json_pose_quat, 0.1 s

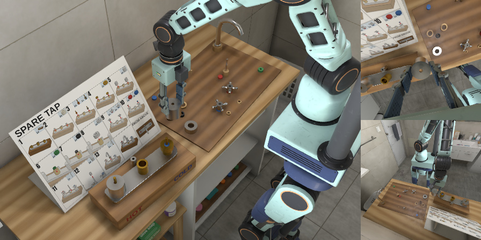R 394 208 208, 0 0 -100, -14 -99 0, 49. Base. Camera -144 858 1126, 40 -51 -76, -79 -61 -1
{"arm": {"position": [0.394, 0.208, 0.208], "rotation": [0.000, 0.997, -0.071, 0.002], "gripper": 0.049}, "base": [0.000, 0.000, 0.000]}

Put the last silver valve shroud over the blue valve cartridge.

{"arm": {"position": [0.373, 0.254, 0.221], "rotation": [-0.002, 0.998, -0.070, 0.000], "gripper": 0.038}}
